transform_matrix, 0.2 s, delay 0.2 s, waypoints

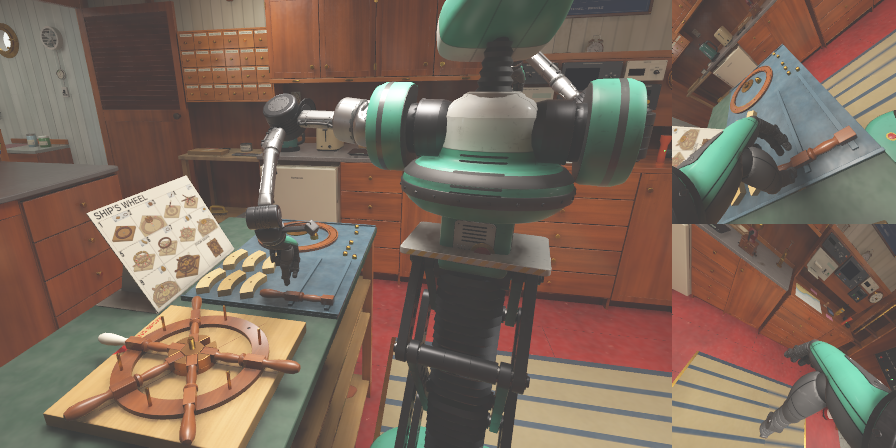R 597 14 471, 0 0 -100, 100 0 0, 96, tips 15 -12 123, 21 106 124, 4 106 125, -13 107 122, -28 104 102. L -104 433 90, 0 0 -100, -97 -26 0, 25, tips 15 -27 124, 23 -67 126, 6 -67 125, -10 -41 66, -21 -39 60. Base. Camera -876 -69 558, 85 40 -34, 42 -91 -2
right matrix: 0.001 1.000 -0.003 0.597 1.000 -0.001 0.000 0.014 0.000 -0.003 -1.000 0.471; gripper: 0.096; thumb: 0.015 -0.012 0.123; index: 0.021 0.106 0.124; middle: 0.004 0.106 0.125; ring: -0.013 0.107 0.122; little: -0.028 0.104 0.102
left matrix: 0.258 -0.966 -0.001 -0.104 -0.966 -0.258 0.004 0.433 -0.004 0.000 -1.000 0.090; gripper: 0.025; thumb: 0.015 -0.027 0.124; index: 0.023 -0.067 0.126; middle: 0.006 -0.067 0.125; ring: -0.010 -0.041 0.066; little: -0.021 -0.039 0.060
base: 0.000 0.000 0.000

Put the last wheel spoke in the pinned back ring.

right matrix: 0.002 1.000 -0.001 0.596 1.000 -0.002 0.000 0.014 0.000 -0.001 -1.000 0.471
left matrix: 0.208 -0.978 0.004 -0.092 -0.978 -0.208 -0.003 0.434 0.004 -0.003 -1.000 0.069; thumb: 0.014 -0.027 0.124; ring: -0.010 -0.041 0.065
